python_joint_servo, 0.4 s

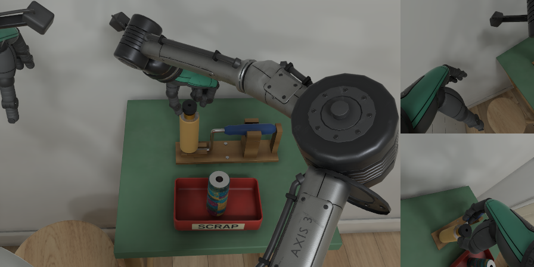R joints 134 38 -124 92 80 -89 110, 596 -263 159, -1 0 -100, 47 -88 0, 36, tips 15 21 124, 24 72 125, 6 73 125, -10 42 57, -22 41 52. L joints 118 25 -76 99 73 -98 71, 522 7 295, 0 0 -100, -100 0 0, 96, tips 15 12 123, 21 -106 124, 4 -106 125, -13 -107 122, -28 -104 102. Torso joints 184. Base. Camera 47 -195 708, 65 -11 -75, -13 -99 3
right.servo_j([2.342, 0.661, -2.170, 1.610, 1.397, -1.560, 1.916])
right.gripper.move(0.036)
right.move_thumb(0.015, 0.021, 0.124)
right.move_index(0.024, 0.072, 0.125)
right.move_middle(0.006, 0.073, 0.125)
right.move_ring(-0.010, 0.042, 0.057)
right.move_little(-0.022, 0.041, 0.052)
left.servo_j([2.062, 0.443, -1.327, 1.734, 1.268, -1.703, 1.233])
left.gripper.move(0.096)
left.move_thumb(0.015, 0.012, 0.123)
left.move_index(0.021, -0.106, 0.124)
left.move_middle(0.004, -0.106, 0.125)
left.move_ring(-0.013, -0.107, 0.122)
left.move_little(-0.028, -0.104, 0.102)
torso.move(0.184)
base.move(0.000, 0.000, 0.000)

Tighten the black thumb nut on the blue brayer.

right.servo_j([2.380, 0.979, -2.154, 1.807, 1.316, -1.078, 1.071])
right.gripper.move(0.044)
right.move_thumb(0.015, 0.017, 0.124)
right.move_index(0.024, 0.076, 0.125)
right.move_middle(0.006, 0.076, 0.125)
right.move_ring(-0.010, 0.039, 0.065)
right.move_little(-0.022, 0.040, 0.057)
left.servo_j([2.060, 0.444, -1.329, 1.734, 1.266, -1.701, 1.232])
torso.move(0.185)
